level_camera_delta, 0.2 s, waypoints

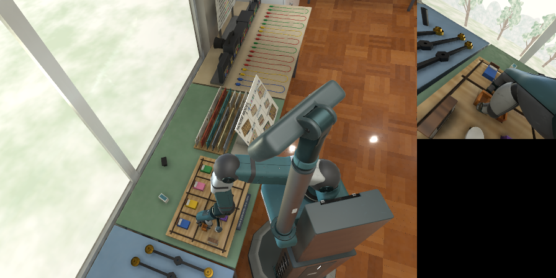R -194 1387 425, -7 97 -25, -94 2 34, 8, tips 15 31 124, 15 63 125, 6 45 63. Base. Camera 2203, -10 82 57, 99 12 0

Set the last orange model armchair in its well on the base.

R501503499500500502492t501517495i503482494m500500500 B500500500
